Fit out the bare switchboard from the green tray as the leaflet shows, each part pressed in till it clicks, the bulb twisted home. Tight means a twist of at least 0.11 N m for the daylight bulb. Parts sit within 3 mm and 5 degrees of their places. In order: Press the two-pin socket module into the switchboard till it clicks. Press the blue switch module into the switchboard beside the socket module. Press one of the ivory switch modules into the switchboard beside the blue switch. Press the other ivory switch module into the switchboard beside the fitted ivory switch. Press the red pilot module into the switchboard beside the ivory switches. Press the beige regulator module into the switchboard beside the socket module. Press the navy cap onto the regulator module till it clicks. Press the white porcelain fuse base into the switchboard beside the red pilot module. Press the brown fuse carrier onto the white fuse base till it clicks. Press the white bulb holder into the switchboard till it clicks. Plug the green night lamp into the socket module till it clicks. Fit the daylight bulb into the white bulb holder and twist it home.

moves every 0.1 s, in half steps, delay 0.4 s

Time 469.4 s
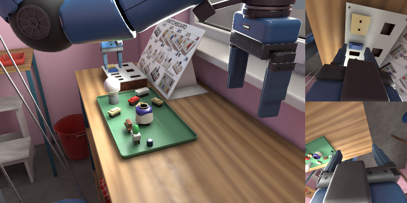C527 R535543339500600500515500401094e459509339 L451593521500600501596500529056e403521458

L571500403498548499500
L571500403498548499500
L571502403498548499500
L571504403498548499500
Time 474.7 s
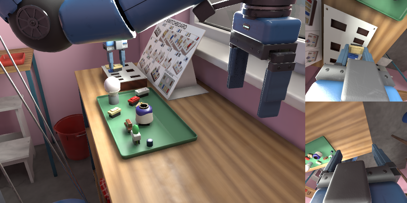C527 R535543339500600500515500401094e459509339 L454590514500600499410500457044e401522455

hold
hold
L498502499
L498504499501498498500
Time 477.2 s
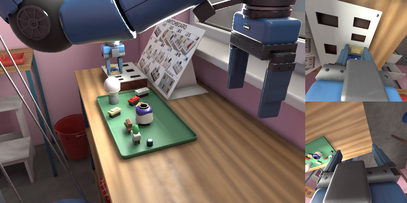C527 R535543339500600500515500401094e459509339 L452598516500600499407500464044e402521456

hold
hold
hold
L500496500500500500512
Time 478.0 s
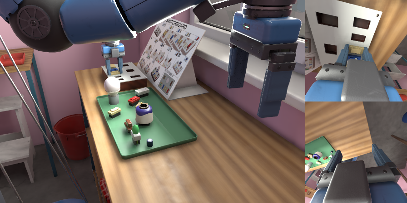C527 R535543339500600500515500401094e459509339 L452598516500600500407500464044e402521456

hold
L498492499
L498478499
L502466481500498500503
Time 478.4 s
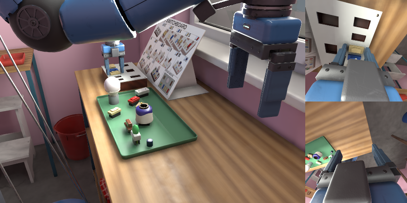C527 R535543339500600500515500401094e459509339 L452598516500600500407500464056e402521456

L506458449500492500500
L507454420500488500500
L509456402500484500500
L511458393500482500500
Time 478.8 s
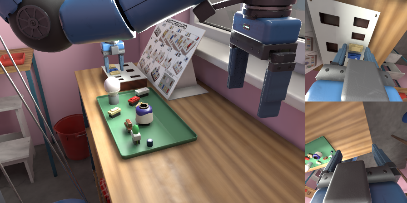C527 R535543339500600500515500401094e459509339 L452593515500600500407500463056e401522454

L511460388500482500500
L511462388497482500500
L511466388497482500500
L513472387498482499500
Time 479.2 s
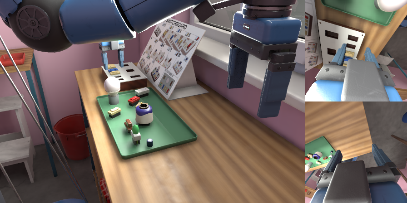C527 R535543339500600500515500401094e459509339 L454583494500600501412501453059e392522444

L512480384498482499500
L511496386497482500500
L511520388497482500500
L511548403497484500500
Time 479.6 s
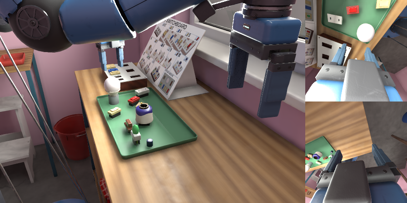C527 R535543339500600500515500401094e459509339 L457576470500600501419501441059e382521442

L508574426497488500500
L506582452498492499500
L502576474498496499500
L501562488
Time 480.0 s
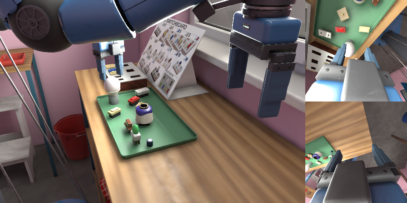C527 R535543339500600500515500401094e459509339 L460580446500600501428501431059e380521446

L501542496
L500522497
hold
L500502500
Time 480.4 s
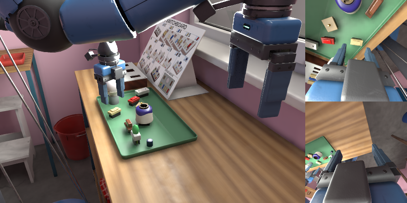C527 R535543339500600500515500401094e459509339 L461596439500600500430500428059e383522447

hold
hold
L500510500500498500500
L500520500
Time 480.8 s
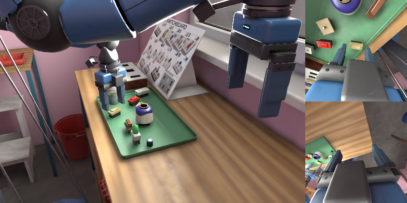C527 R535543339500600500515500401094e459509339 L461599439500600500430500428059e383522447

L500522500
L500518500
L500512500
L500504500500500500460
L500502500500500500460
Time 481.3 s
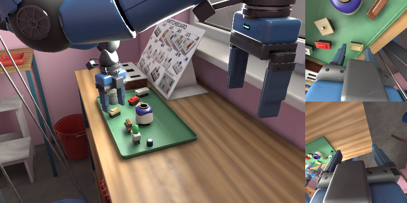C527 R535543339500600500515500401094e459509339 L461602439500600500431500428059e384522447

L500502500500500500460
hold
L500500500500500500460
L500500500500500500490
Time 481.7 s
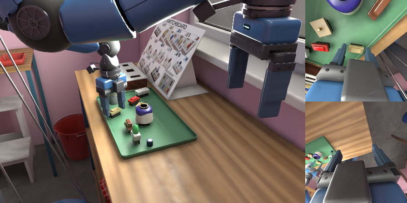C527 R535543339500600500515500401094e459509339 L461604439500600500431500428059e385522447

L500500500500500500490
L500500500500500500490
hold
hold
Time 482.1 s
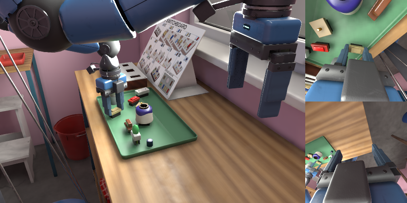C527 R535543339500600500515500401094e459509339 L461605439500600500431500428044e385522447

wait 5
L500486500
L500468500
L500444503
L498424509
L496410525500504500500
L496404545500508500500
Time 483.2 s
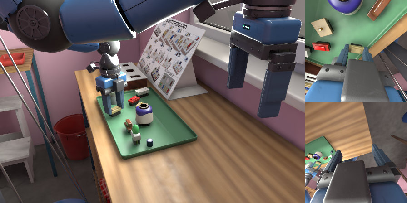C527 R535543339500600500515500401094e459509339 L461601439500600500431500428044e384522447

L493418570502514501500
L491442591502518501500
L492468604502518501500
L491490611502520501500
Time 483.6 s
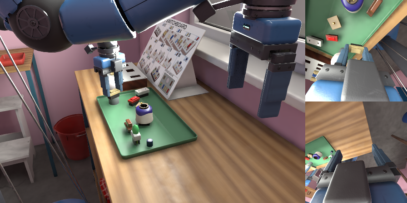C527 R535543339500600500515500401094e459509339 L461582444501600500429500430044e380521446

L492506614502522501500
L492518614502522501500
L490526613503520500500
L491530611503520500500
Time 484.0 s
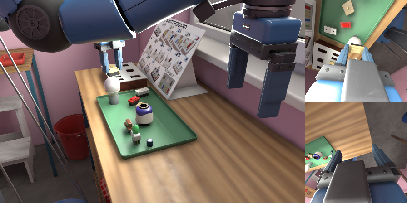C527 R535543339500600500515500401094e459509339 L459574466501600499419500441044e382522442

L492538604502520501500
L492544594502518501500
L493546572503514500500
L495546549503508500500
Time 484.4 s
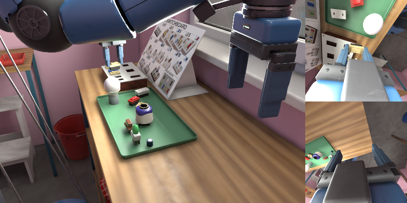C527 R535543339500600500515500401094e459509339 L457579490501600499411500454044e391522444

L498538526503504500500
L499526512
L498514503500502500500
hold
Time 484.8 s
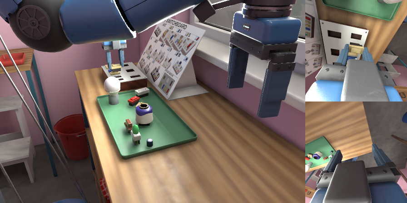C527 R535543339500600500515500401094e459509339 L455589507500600500407500464044e399522451

hold
hold
L500502500
L501504498500498500500
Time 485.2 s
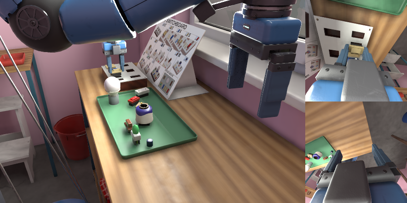C527 R535543339500600500515500401094e459509339 L455593508500600500406500465044e399522452

L501506498
L500508500
L499510502
L500510500
L500510500
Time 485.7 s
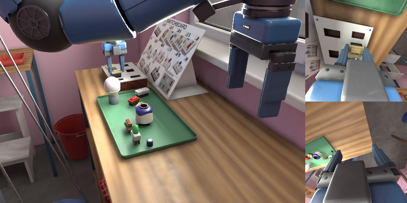C527 R535543339500600500515500401094e459509339 L455594508500600500407500464044e400522452

L500512500
L500514500
L500514500
L500514500
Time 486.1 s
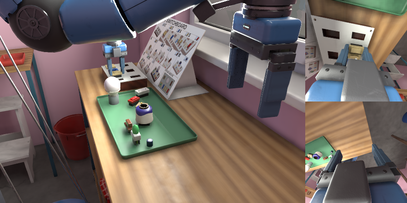C527 R535543339500600500515500401094e459509339 L455596508500600500407500464044e400522452

L500518500
L500522500
L500524500
L502502501
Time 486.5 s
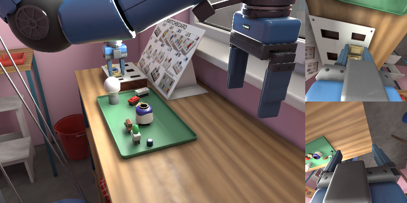C527 R535543339500600500515500401094e459509339 L455597508500600500407500464044e400522453

hold
hold
hold
hold
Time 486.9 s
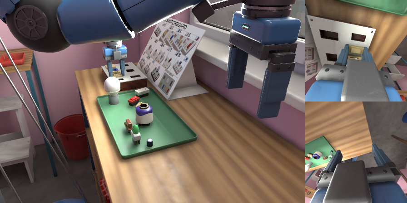C527 R534543339500600500515500401094e459509339 L455598508500600500407500464044e401522453

hold
L500498500
L500496500
hold
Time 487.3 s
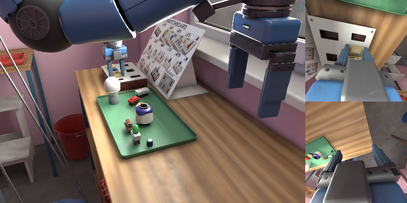C527 R535543339500600500515500401094e459509339 L455598508500600500407500464044e400522453

hold
hold
L500496500500500500512
hold
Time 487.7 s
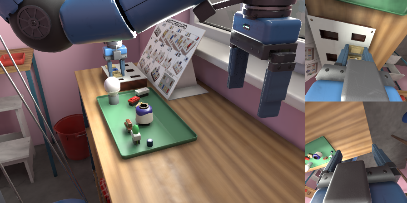C527 R535543339500600500515500401094e459509339 L455598508500600500407500464044e400522452

hold
hold
hold
hold
L498492499
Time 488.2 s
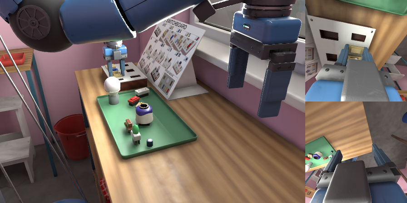C527 R535543339500600500515500401094e459509339 L455598508500600500407500464044e400522452

L500478500
L504458491500498500500
L511436476500494500500
L520432450500486500500
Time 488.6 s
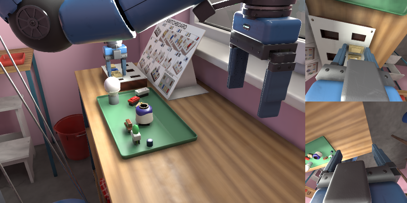C527 R535543339500600500515500401094e459509339 L455597508500600500407500464056e400522452

L533444420500476500500
L543458400500470500500
L548468393499468502500
L548482393497466500500
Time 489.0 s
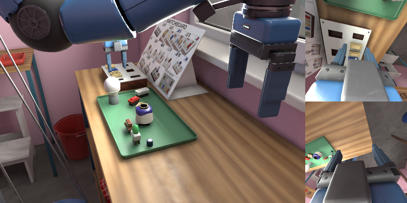C527 R535543339500600500515500401094e459509339 L458585502500600500409500459056e398522449

L549500392498466499500
L543528400498470499500
L536560419498476499500
L525576444498484499500
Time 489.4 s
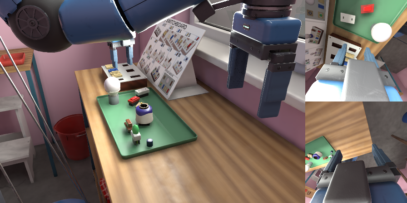C527 R535543339500600500515500401094e459509339 L468577480500600501421500439056e395522447

L513576470498490499500
L505564486
L501544496
L501522498
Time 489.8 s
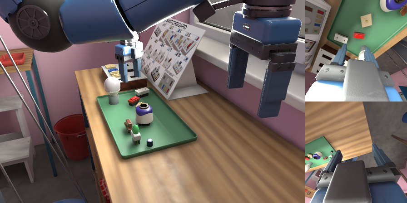C527 R535543339500600500515500401094e459509339 L476588462500600501433501425056e398522447

L500508500
L498502499
hold
hold
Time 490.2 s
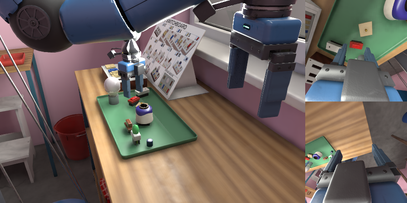C527 R535543339500600500515500401094e459509339 L477599460500600500435500424056e400522447

L500510500
L498520499
L498522499
L498518499500502500500
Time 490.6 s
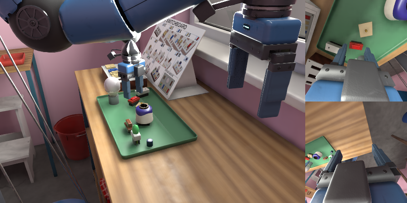C527 R535543339500600500515500401094e459509339 L477599460500600500435500424056e400522447

L500512500
L500506500500500500460
L500502500500500500460
L500500500500500500460
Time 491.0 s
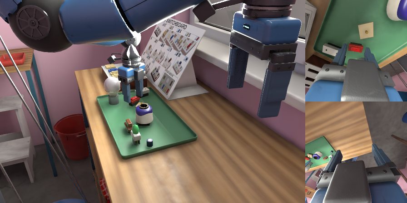C527 R535543339500600500515500401094e459509339 L477603460500600500434500425056e401522447

L500500500
hold
L500500500500500500460
L500500500500500500490
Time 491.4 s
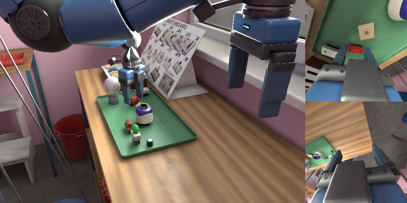C527 R535543339500600500515500401094e459509339 L477604460500600500434500425056e401522447

L500500500500500500490
L500500500500500500490
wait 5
L500484500
L499464502
L498436503
L494414511500504500500
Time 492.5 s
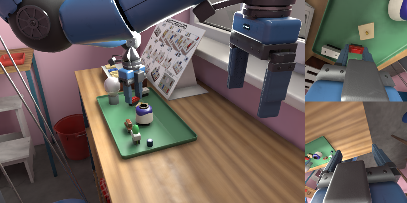C527 R535543339500600500515500401094e459509339 L477604460500600500434500425044e401522447

L484406535500512500500
L471416561499522502500
L459454587500530503500
L453496605502536501500
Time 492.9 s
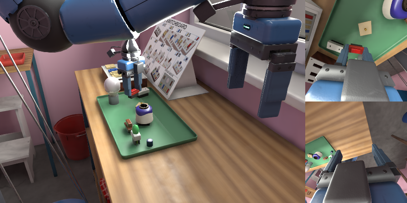C527 R535543339500600500515500401094e459509339 L476591461501600500433501425044e398522447

L452524607502538501500
L454538601502536501500
L462542584502530501500
L470540563503522500500
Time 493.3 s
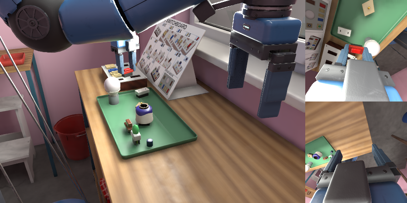C527 R535543339500600500515500401094e459509339 L468580479501600500419500441044e395522446

L483534540503514500500
L491526518
L495514506500502500500
L498504503500502500500
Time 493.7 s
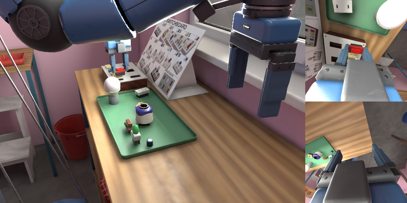C527 R535543339500600500515500401094e459509339 L460589497500600500408500461044e397522448

hold
hold
hold
L500502500
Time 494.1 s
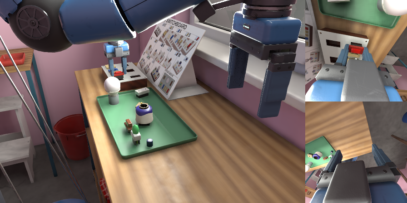C527 R535543339500600500515500401094e459509339 L458593499500600500407500464044e397522449

L500506500498500499500
L502508501
L502508501
L500510500
L498510499
